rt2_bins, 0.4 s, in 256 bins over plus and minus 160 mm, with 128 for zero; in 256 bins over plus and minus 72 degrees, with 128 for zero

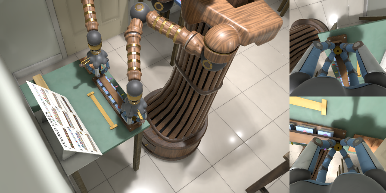R 515 -224 87, 0 0 -100, -46 -89 0, 27, tips 0 -23 179, 25 0 179, 0 24 179, -23 0 179. L 473 169 87, 0 0 -100, 77 64 0, 29, tips 0 24 179, 25 0 179, 0 -25 179, -25 0 179. Camera 831 803 1383, -31 -47 -83, -88 48 6

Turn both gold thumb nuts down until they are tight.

0 128 128 127 128 127 69 243 128 128 128 126 128 128 128 128 128 127 127 128 128 128 128 128 127 67 243 128 127 128 122 128 128 128 130 128 130 127 128
